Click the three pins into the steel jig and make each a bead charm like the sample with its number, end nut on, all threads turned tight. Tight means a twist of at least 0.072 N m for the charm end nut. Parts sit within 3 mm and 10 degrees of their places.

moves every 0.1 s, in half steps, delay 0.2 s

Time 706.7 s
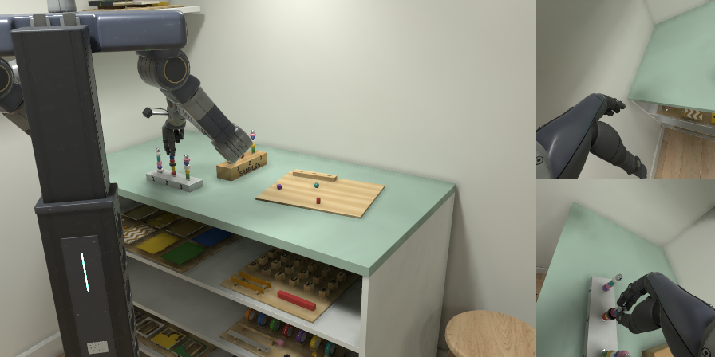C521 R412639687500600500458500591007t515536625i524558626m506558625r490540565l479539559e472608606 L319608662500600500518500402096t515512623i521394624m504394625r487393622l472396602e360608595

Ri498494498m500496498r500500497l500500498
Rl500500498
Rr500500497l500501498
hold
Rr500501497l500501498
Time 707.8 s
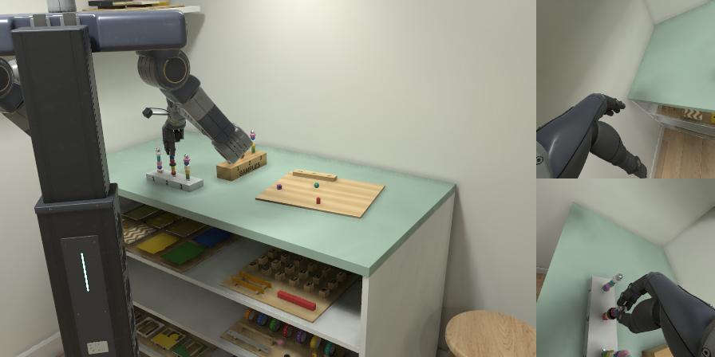C521 R412640687500600500458500591007t515536625i524558626m506558625r490541557l478541552e472608606 L319608662500600500518500402096t515512623i521394624m504394625r487393622l472396602e360608595

Rt500499500i500501500m500501500r500499501
Rt500498500i500502500m500502500l500499501
Rt500497500i500503500m500503500
Rt500496500i500504500m500504500
Rt500494500i499506500m500506500r500500502l500500502
Ri499504499m500503500r500500504l500500503
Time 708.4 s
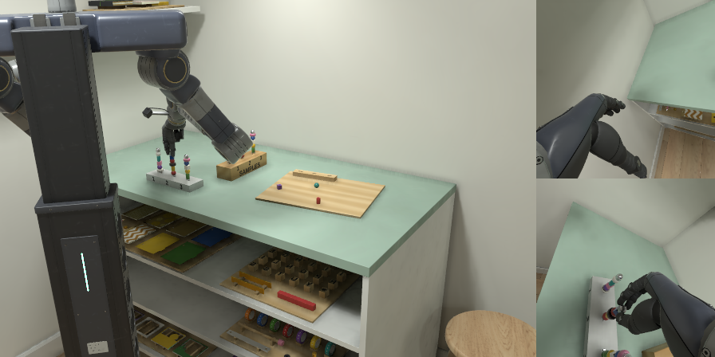C521 R412639687500600500458500591011t515534625i524560626m506561625r490541558l478541552e472608605 L319608662500600500518500402096t515512623i521394624m504394625r487393622l472396602e360608595

Rt500498499r500499504l501499503
Rr500498503l500500502
Rr500499503l501498503
hold
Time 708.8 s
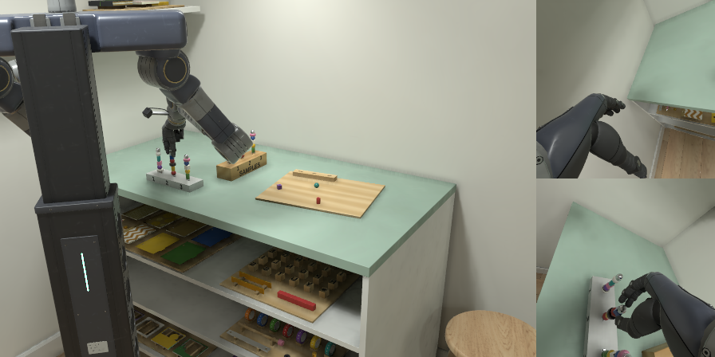C521 R412639687500600500458500591022t514529625i523565625m507565625r491540561l478541554e472608606 L319608662500600500518500402096t515512623i521394624m504394625r487393622l472396602e360608595

Ri500499500r499501503l501499503
Rr500501501
Rr500501501
Rt500497500i500503500m500503500
R500484498r500500501
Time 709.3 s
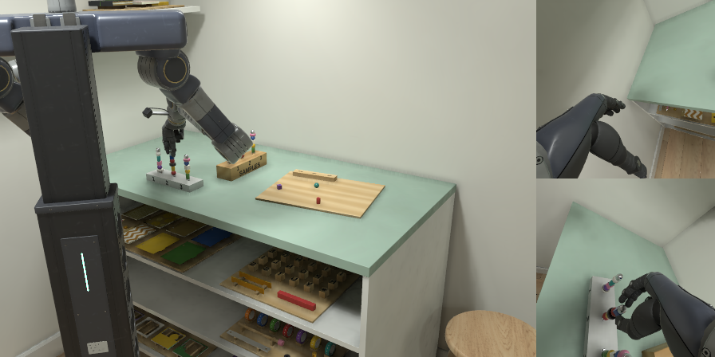C521 R412639687500600500458500591021t515529624i523564625m506565625r490540565l479539559e472608606 L319608662500600500518500402096t515512623i521394624m504394625r487393622l472396602e360608595

R499466496
R501464494502488500500
R507472491502474500500
R512482488500468502500
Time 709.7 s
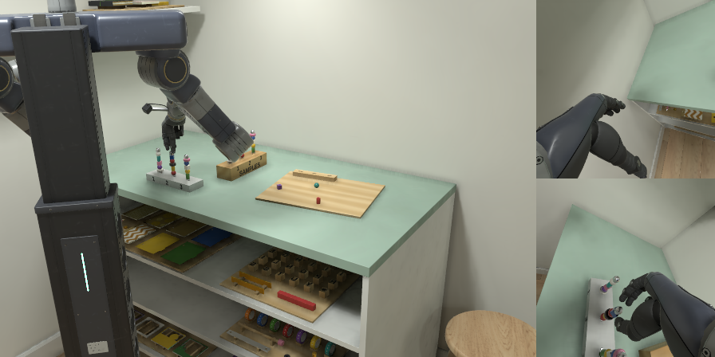C521 R412635686500600500456500590026t514526624i523567625m507568625r490540566l479539559e473607607 L319608662500600500518500402096t515512623i521394624m504394625r487393622l472396602e360608595

R518490485501466504500
R520496483503466504500e524486486
R520500483502466502500
R519500481502466502500
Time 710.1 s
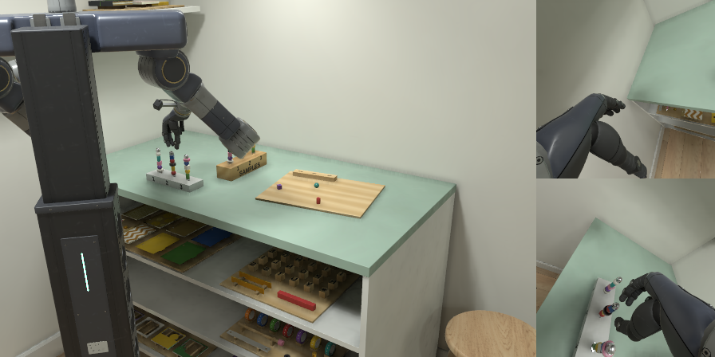C521 R415632684498600501436498577027t514526624i523568625m507568625r490540566l479539559e478604606 L319608662500600500518500402096t515512623i521394624m504394625r487393622l472396602e360608595

R517498481500466502500
R520498483500468502500
R520500483502468502500
R520500483502466502500
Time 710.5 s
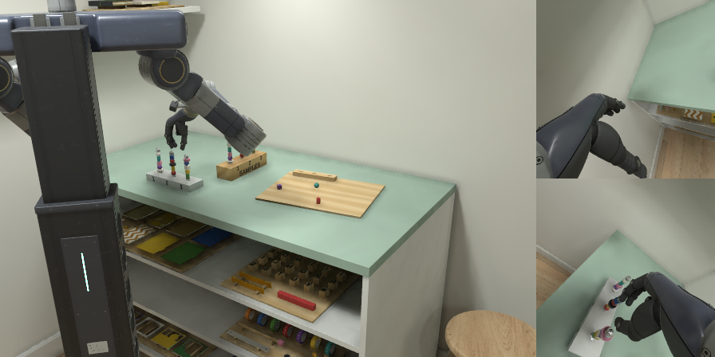C521 R419632680497600502418496557027t514526624i523568625m507568625r490540566l479539559e482602603 L319608662500600500518500402096t515512623i521394624m504394625r487393622l472396602e360608595

R519500481500466502500
R517500481500468502500
R516498484502470502500e511486508
R510498488500480500500
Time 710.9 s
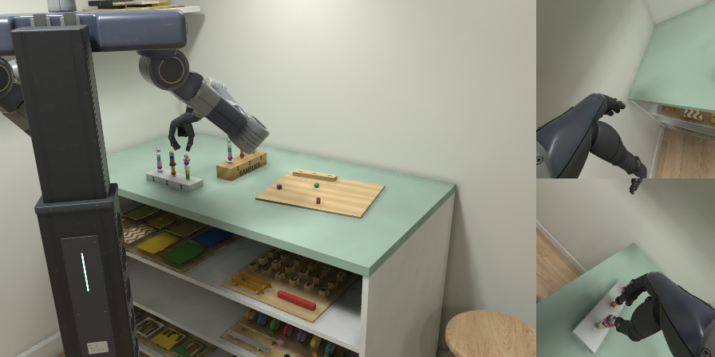C521 R424632677494600502406494535027t514526624i523568625m507568625r490540566l479539559e484600602 L319608662500600500518500402096t515512623i521394624m504394625r487393622l472396602e360608595

R505498495500492500500
hold
hold
R497500496
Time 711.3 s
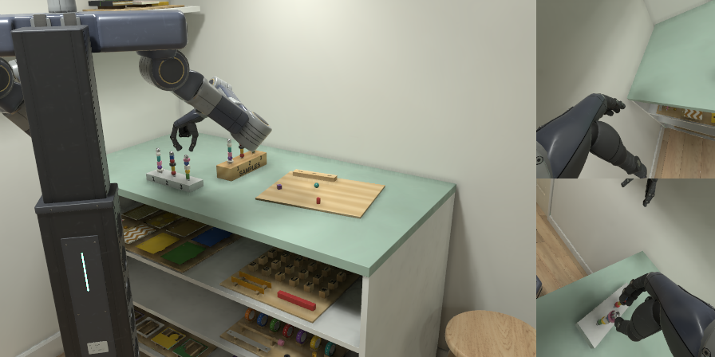C521 R426632675493600502403493523027t514526624i523568625m507568625r490540566l479539559e486598603 L319608662500600500518500402096t515512623i521394624m504394625r487393622l472396602e360609595

hold
hold
R497502496
hold
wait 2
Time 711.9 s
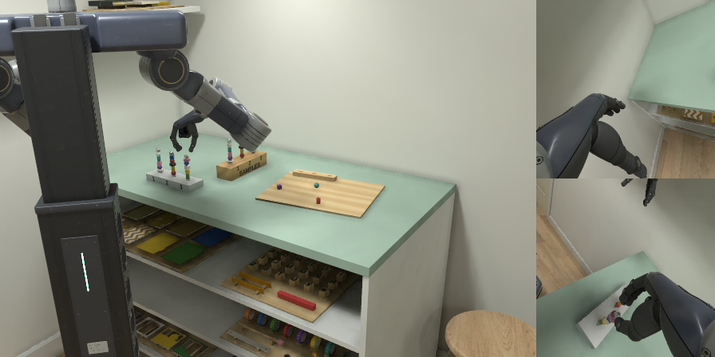C521 R426633675493600502403493523027t514526624i523568625m507568625r490540566l479539559e486599603 L319608662500600500518500402096t515512623i521394624m504394625r487393622l472396602e360609595

R500512502t501501500i500501500
R503526506t501506499i500499500m500497499r500501499
R503530504t501502500i500500501m500499500r499500500
R500526502t501506499i500497500m500497499r500500499l500500499
R498514498t500497501i500501500m500501501r500500501l500500501
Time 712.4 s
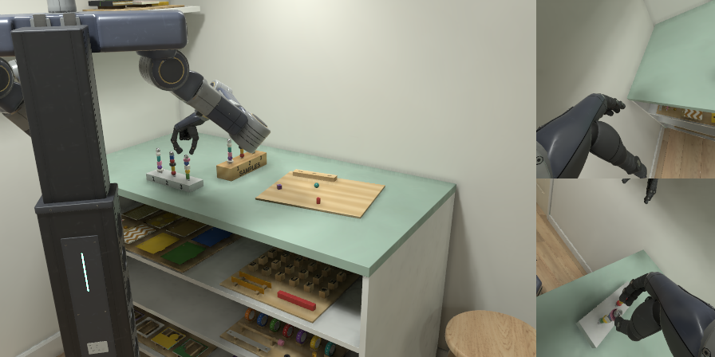C521 R426636676493600502403493523025t515528624i523568625m506567625r490540566l479539559e485600603 L319608662500600500518500402096t515512623i521394624m504394625r487393622l472396602e360609595

Ri500499500
Rl500500501
R500498498t500503500i500496500m500496500
Rt500505500i500495500m500494500
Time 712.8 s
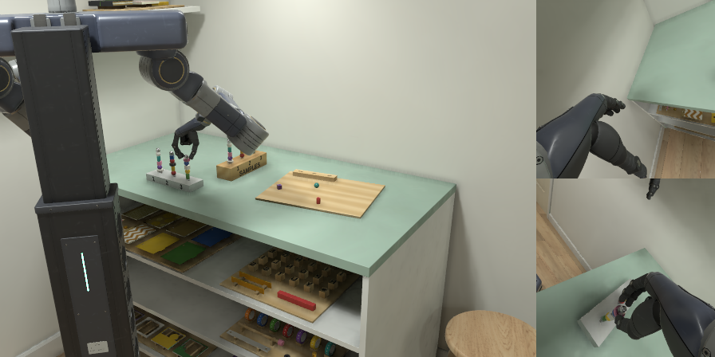C521 R426640676493600502403493523024t515528624i523567625m507567625r490540566l479539560e484601602 L319608662500600500518500402096t515512623i521394624m504394625r487393622l472396602e360609595

Rt500505500i500495500
Rt500504500i500495500m500494500
Rt500504500i500494500m500494500
Rt500504500i500494500m500494500
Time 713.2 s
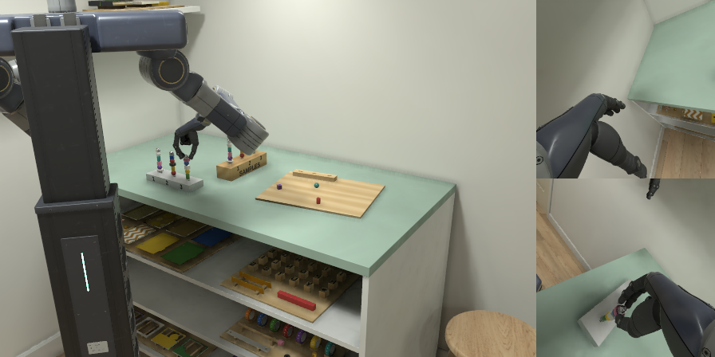C521 R426639676493600502403493523015t515532624i523562626m507562626r490540567l479539560e484601602 L319608662500600500518500402096t515512623i521394624m504394625r487393622l472396602e360609595

Rt500499500i500494500m500500499
Rt500504499i500498499m500497498r500500499
Rt500510497i499497498m499495498r500500498l500500498
Rt501513496i499497498m499494498r500500497l501500497
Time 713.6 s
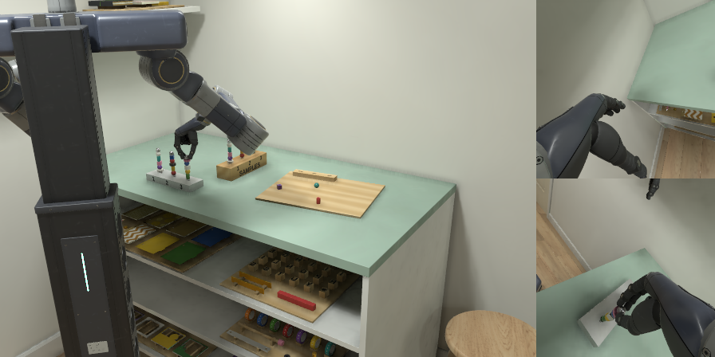C521 R426639676493600502403493523010t515533625i524557626m507558626r490540567l479539560e484601602 L319608662500600500518500402096t515512623i521394624m504394625r487393622l472396602e360609595

Ri499496498r500500497
Rr500500497l501501497
Rt501510497r500500497
Ri499496499r500500497l500500498
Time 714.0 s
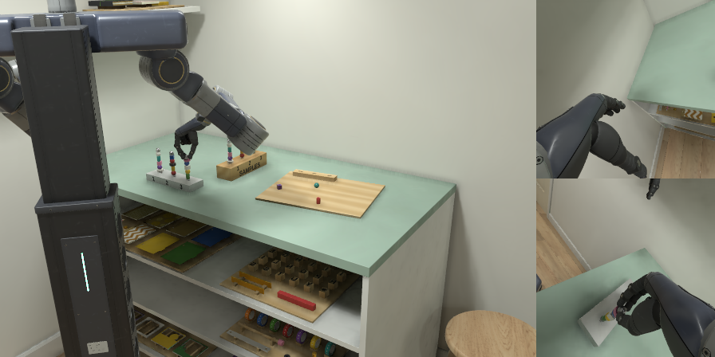C521 R426639676493600502403493523007t515535624i524556625m506557625r490540563l479539557e484601602 L319608662500600500518500402096t515512623i521394624m504394625r487393622l472396602e360609595

Rr500500497l500500498
hold
Rr500501497l500501498
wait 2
Rr499501499l500501498
hold
R500498498
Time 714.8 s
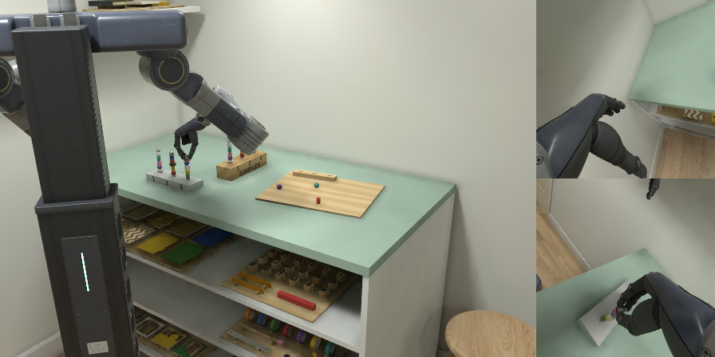C521 R426639676493600502403493523007t515535624i524556625m506557625r490541557l478541552e484601602 L319608662500600500518500402096t515512623i521394624m504394625r487393622l472396602e360609595

Rr500501499
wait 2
R498498498500532498500t502515495i499493497m500493497r500501500
R496498499500564498500t502516495m500492497
R495500497500574500500t502517494i498493497e481536440
R495500497500576500500i498494498m500491496
